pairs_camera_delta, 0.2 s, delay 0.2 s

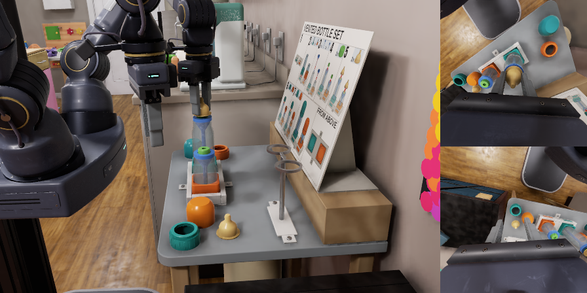R -112 -22 623, 3 93 36, -35 -33 88, 46. L -47 -97 926, 3 94 35, 55 -31 77, 33. Base. Camera 432, -3 -93 -36

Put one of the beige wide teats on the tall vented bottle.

R: position x=+0 y=+0 z=+0 | L: position x=+0 y=+2 z=+1 rotation rx=-0.1 ry=-2.0 rz=-0.7 grip=+1 | base forward=+0 left=+0 turn_left=+0.0
